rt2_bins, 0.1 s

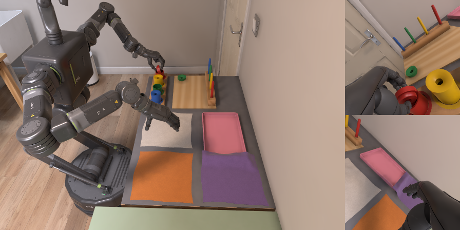R 530 -261 212, 0 0 -100, 97 26 0, 96, tips 15 -12 123, 21 106 124, 4 106 125, -13 107 122, -28 104 102. L 387 373 94, 24 5 -97, -95 -21 -25, 24, tips 15 -28 124, 23 -67 125, 6 -67 125, -10 -40 66, -21 -39 59. Base. Camera 696 -934 891, -13 73 -67, 99 14 -4

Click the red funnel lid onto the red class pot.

0 128 128 128 128 128 128 0 128 128 128 128 128 128 128 128 128 128 128 128 128 128 128 128 128 128 127 131 128 202 128 125 127 128 131 128 128 131 128 128 128 128 128 128 128 128 128 128
